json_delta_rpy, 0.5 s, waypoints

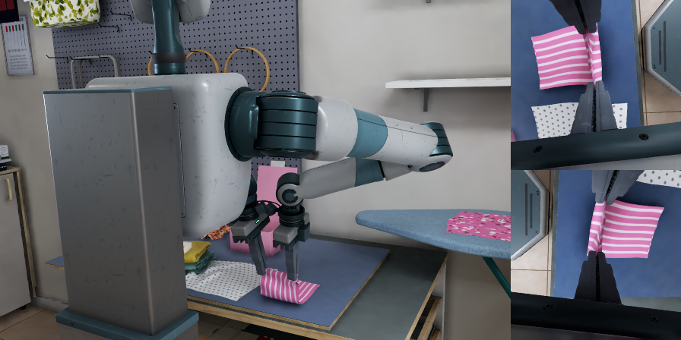R 434 -65 105, 19 10 -98, 98 -2 19, 2. L 436 33 103, 19 -10 -98, -98 0 -19, 2. Base. Camera -723 -638 657, 85 50 -20, 50 -87 -4

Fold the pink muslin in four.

{"right": {"position": {"x": 58.3, "y": -1.1, "z": 10.0}, "rotation": {"roll": 0.4, "pitch": 10.9, "yaw": 0.4}, "grip": 0.00}, "left": {"position": {"x": 58.3, "y": -1.1, "z": 10.0}, "rotation": {"roll": -0.1, "pitch": 10.8, "yaw": -0.6}, "grip": 0.00}, "base": {"forward": 0.0, "left": 0.5, "turn_left": 0.0}}
